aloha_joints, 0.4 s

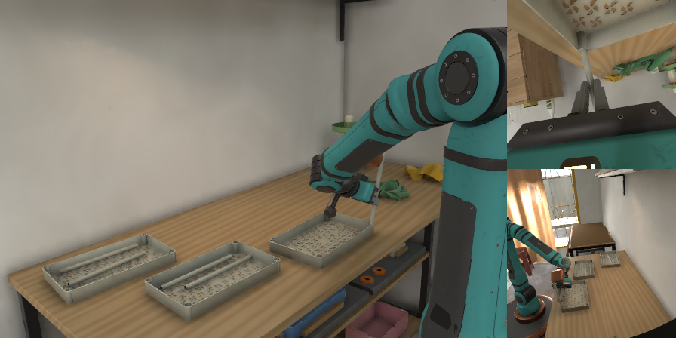R joints 40 -8 130 -70 57 110, 344 -471 96, -28 -80 -54, 95 -33 0, 11. Base. Camera -16 685 518, 53 -81 -26, -84 -54 -4
[0.705, -0.137, 2.277, -1.222, 0.990, 1.928, 0.10, 0.000, 0.000, 0.000]

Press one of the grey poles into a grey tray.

[0.649, -0.118, 2.333, -1.404, 1.081, 2.111, 0.00, 0.000, 0.000, 0.000]
